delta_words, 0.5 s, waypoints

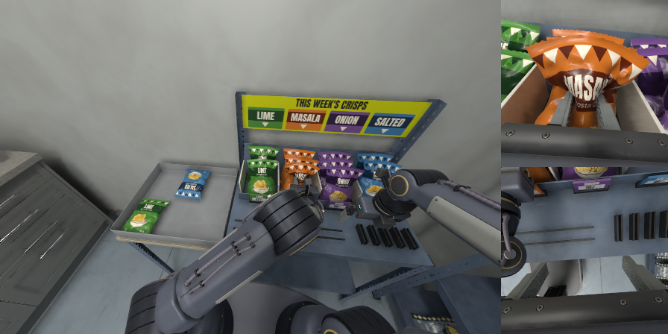R 345 487 254, 2 99 17, 99 0 -10, 110. L 226 580 504, 10 27 96, 99 0 -11, 32. Base. Camera 1544, 0 70 71, 100 0 0

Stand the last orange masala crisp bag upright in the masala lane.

R right 0 L left 2 near 22 tipaway 5 open 44 B500500500
